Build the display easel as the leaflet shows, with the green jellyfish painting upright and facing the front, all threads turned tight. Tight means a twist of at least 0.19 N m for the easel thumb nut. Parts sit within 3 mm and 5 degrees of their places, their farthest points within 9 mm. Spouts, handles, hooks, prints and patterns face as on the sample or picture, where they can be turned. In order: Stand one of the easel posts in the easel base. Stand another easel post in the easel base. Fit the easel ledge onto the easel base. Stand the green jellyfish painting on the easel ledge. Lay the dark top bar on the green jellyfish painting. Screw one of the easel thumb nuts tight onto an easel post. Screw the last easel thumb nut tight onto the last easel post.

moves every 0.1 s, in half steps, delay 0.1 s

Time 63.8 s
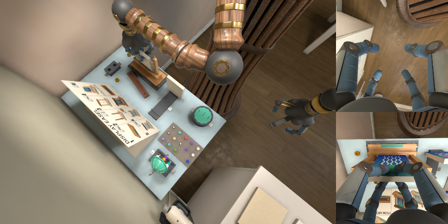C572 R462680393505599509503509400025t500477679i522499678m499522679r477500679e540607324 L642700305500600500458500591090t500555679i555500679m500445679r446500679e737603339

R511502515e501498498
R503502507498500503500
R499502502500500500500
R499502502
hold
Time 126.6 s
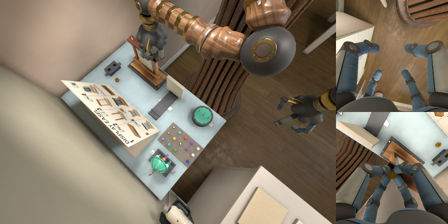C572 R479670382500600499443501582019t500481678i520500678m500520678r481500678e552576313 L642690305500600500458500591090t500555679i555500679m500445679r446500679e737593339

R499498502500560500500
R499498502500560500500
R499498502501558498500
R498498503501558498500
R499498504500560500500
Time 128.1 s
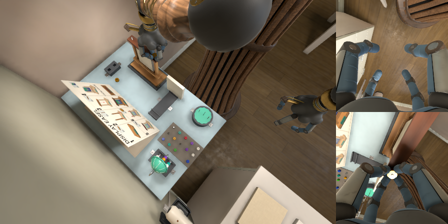C572 R479670382500600500590500545019t500481678i520500678m500520678r481500678e518542305 L642690305500600500458500591090t500555679i555500679m500445679r446500679e737593339

R499498502500558500500e494490501
R498498503500560500500e504500501
R499498504500560500500e506500499
R500498503500560500500e502498501
R500498503498560499500
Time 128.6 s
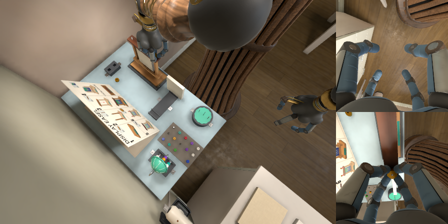C572 R479670382500600500599500490019t500481678i520499678m501520678r481501678e518542305 L642690305500600500458500591090t500555679i555500679m500445679r446500679e737593339

R500498503498560499500
R498500503500560500500
R498500503500560500500e447454511
R499500502500560500500i474502484m497475484r522498486e455460511
R500500503500552500500e470478510
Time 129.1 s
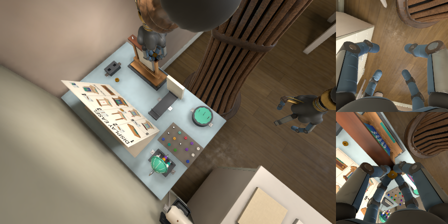C572 R479670382500600500578500438020t500481678i521497679m504520678r482503678e506533307 L642690305500600500458500591090t500555679i555500679m500445679r446500679e737593339

R500500503498528499500t500517490i474505484m494475484r522495486
hold
R500500503500502500500i474508484m493475484r522493486
R500500503500500500500
Rt501517490i474510483m492474484r522491486
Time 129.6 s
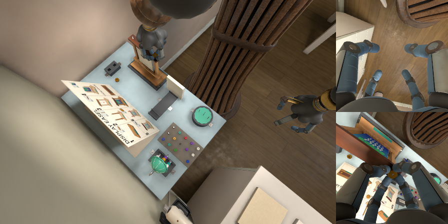C572 R479670382500600500562500421020t500480678i521495678m504520678r482504678e502530309 L642690305500600500458500591090t500555679i555500679m500445679r446500679e737593340

hold
hold
hold
Rt501516491i474507484m495475485r521494487
R500500503498498499500t500508496i487504494m496488494r510496495
R500500503498494499500t500499500i499500500m500499500r500499500
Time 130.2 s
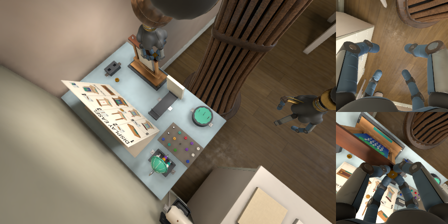C572 R479670382500600500563500422020t500480678i521496678m503520678r482503678e502530309 L642690305500600500458500591090t500555679i555500679m500445679r446500679e737593339

R499500502498486499500i501500500m500501500r499500500
R498500503499472502500t500499500i502500500m500502500r499500500
R498500503499438502500t500498499i502500499m500502499r498500499
R500500503500408500500t500497499i503500499m500503499r497500499
R500500503500394500500t500497500i502500500e608582487
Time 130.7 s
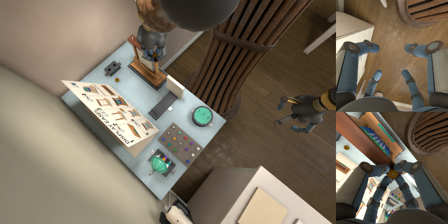C572 R479670382500600500582500442025t500478679i524496679m503523679r480503678e510536307 L642690305500600500458500591090t500555679i555500679m500445679r446500679e737593339

R500500503497392500500i501501500m499502500r497499500
R499502502497392500500i500502500m498501501r497498501
R498502503499392502500t500499500i500503500m498501501e601592517
R498502503499392502500
R498500503499392502500m499500500
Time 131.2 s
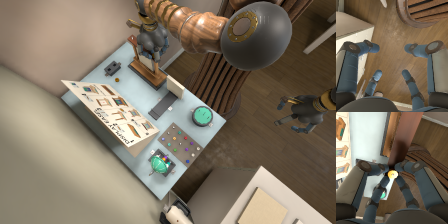C572 R479670382500600500587500549031t500475678i525499679m501525679r475501678e543565308 L642690305500600500458500591090t500555679i555500679m500445679r446500679e737593339

R498500503499392502500m499500500e587594546
R499500504498392499500r499499500
R499500504498392499500
R498502503497392500500e569592572
R498502503497392500500
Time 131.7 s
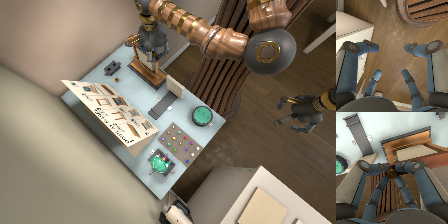C572 R480669382500600500512500599031t500474678i525499679m500525679r475500678e560585320 L642690305500600500458500591090t500555679i555500679m500445679r446500679e737593339

R499502504498392499500
R499502504498392499500e547586591
R498500503497392500500
R498500503497392500500
R498500503498392499500e524572604
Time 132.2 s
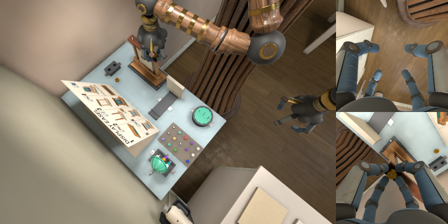C572 R480669382500600500421500561031t500474678i525499679m500525679r474500678e575609344 L642690305500600500458500591090t500555679i555500679m500445679r446500679e737593339

R498502503498392499500
R498502503498392499500
R499500502500392500500e503552601
R499500502500392500500
R499500504498392499500e490540592
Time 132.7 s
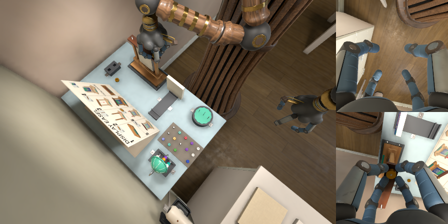C572 R479669382500600500407500462031t500474678i525499679m500525679r474500678e579626373 L642690305500600500458500591090t500555679i555500679m500445679r446500679e737593339

R499500504498394499500
R498500503498398499500
R498500503500402500500e489514539
R499500502500406500500e495504514
R499500502500406500500e499500502
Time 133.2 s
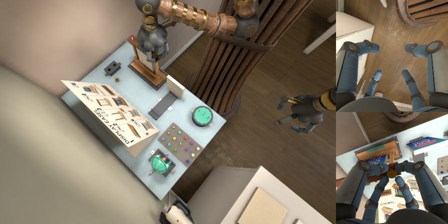C572 R479669382500600500481500402031t500474678i525500679m500525679r474500678e577634392 L642690305500600500458500591090t500555679i555500679m500445679r446500679e737593339

R499500502500424500500e498500499
R499500504500462500500
R499500504
hold
hold
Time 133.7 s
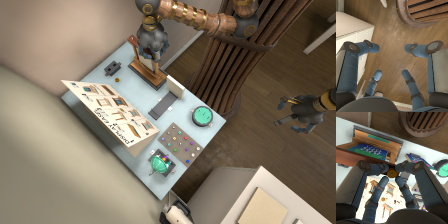C572 R479669382500600500534500406031t500474678i525500679m500525679r474500678e576634392 L642690305500600500458500591090t500555679i555500679m500445679r446500679e737593339

R500500503500504500500t500504500i495500500m500495500r504500500e502494487
R502500504500510500500e507490473
R499500504500518500500t500504500m500495500e508486459
R499500504500526500500t500504500i495501500m500495500r504500500e508480444
R499500502500538500500t500499500i495501500m500495500r504500500e509472430
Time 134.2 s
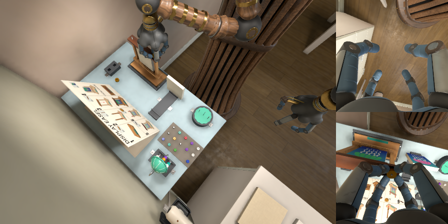C572 R480669382500600500524500403023t500478679i521499679m500521679r478500678e578632387 L642690305500600500458500591090t500555679i555500679m500445679r446500679e737593339

R499500502500550500500t500501500i499501499m500498499r501500500
R499502502500558500500t500507496i489501494m498489494r509499495
R498502503500564500500t500515492i481503488m497480488r519498488
R498500503500568500500t500519489i474503484m496474484r526496484
R499500502500570500500i476504485
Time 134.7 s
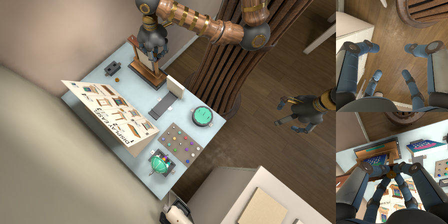C572 R480670382500600499472499404020t500479678i519497678m504518678r479504678e579625370 L642690305500600500458500591090t500555679i555500679m500445679r446500679e737593339

R500500503500570500500i476506485m492476484r524492485
R500498503500570500500i476508485m489477485r522490486
R499498502500570500500i476510485m487477485r521488487e491458437
R499498502500570500500i476511485r521487487
R500498503501570498500i476512485m486477485r521486487
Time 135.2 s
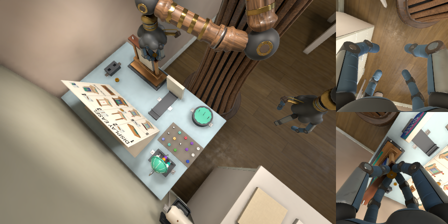C572 R479670382500600499419500441018t500480678i519494678m507517678r482506677e577615352 L642690305500600500458500591090t500555679i555500679m500445679r446500679e737593339

R499498502500570500500
R499498502502560501500i477514485m484477485r522484486
R500498503502542501500t501516491i478515486m483477486r522482486
R498500503498490499500t501516491i478516486m482477486r522481486
Rt501517490i478518486m480477485
